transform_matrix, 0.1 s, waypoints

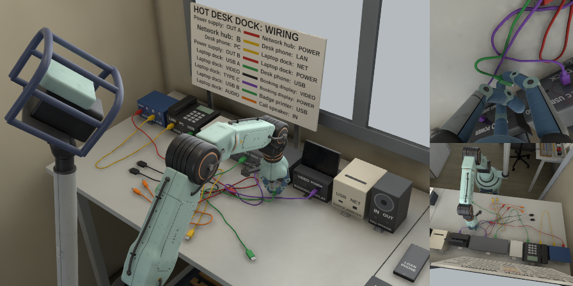R 580 27 31, 11 5 -99, 89 44 12, 18, tips 0 28 102, 10 5 147, -10 5 147. Base. Camera -501 -759 1179, 59 56 -58, 65 -76 -7
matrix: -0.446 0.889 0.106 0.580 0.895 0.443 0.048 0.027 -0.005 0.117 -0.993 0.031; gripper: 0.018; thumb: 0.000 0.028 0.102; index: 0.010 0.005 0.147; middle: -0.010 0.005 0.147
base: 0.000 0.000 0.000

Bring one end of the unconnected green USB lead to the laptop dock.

matrix: -0.346 0.927 0.146 0.578 0.938 0.341 0.056 0.025 0.002 0.156 -0.988 0.040; gripper: 0.003; thumb: 0.000 0.028 0.103; index: -0.006 0.004 0.140; middle: 0.006 0.004 0.139
